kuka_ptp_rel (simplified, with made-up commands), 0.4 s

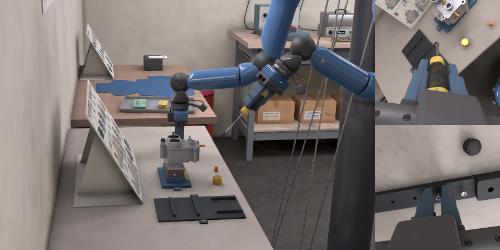R joints 24 5 79 0 -84 -5, 424 -371 30, 0 0 -100, -32 -95 0, 14. L joints -24 -20 139 1 -79 -54, 400 70 282, 58 -27 -77, -81 -28 -52, 29. Torso joints 840. Base. Camera 1352 1521 746, -43 -85 -30, -89 45 2

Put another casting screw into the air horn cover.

R: PTP_REL {A1 -0.01, A2 -0.11, A3 0.83, A4 0.00, A5 -0.73, A6 0.01}
R: GRIP(0.2)
L: PTP_REL {A1 1.74, A2 0.95, A3 -0.86, A4 1.11, A5 -1.42, A6 -1.52}
L: GRIP(0.0)
